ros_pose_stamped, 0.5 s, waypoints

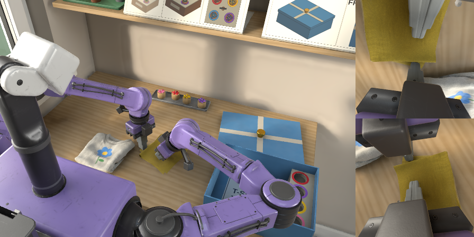R 458 -63 20, 18 52 -84, 94 -33 0, 0. L 484 19 13, -1 -3 -100, -92 39 0, 0. Base. Camera -247 -410 841, 71 28 -64, 38 -93 1
right_pose: {position: {x: 0.4580, y: -0.0632, z: 0.0200}, orientation: {x: -0.781, y: -0.555, z: -0.233, w: 0.165}}
right_gripper: {position: 0.0000}
left_pose: {position: {x: 0.4837, y: 0.0193, z: 0.0134}, orientation: {x: 0.552, y: -0.834, z: 0.009, w: 0.012}}
left_gripper: {position: 0.0000}
base: {forward: 0.0000, left: 0.0000, turn_left: 0.000}

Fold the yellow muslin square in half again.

right_pose: {position: {x: 0.4635, y: -0.0593, z: 0.0189}, orientation: {x: -0.798, y: -0.531, z: -0.237, w: 0.157}}
right_gripper: {position: 0.0004}
left_pose: {position: {x: 0.4838, y: 0.0191, z: 0.0112}, orientation: {x: 0.552, y: -0.834, z: 0.004, w: 0.007}}
left_gripper: {position: 0.0001}
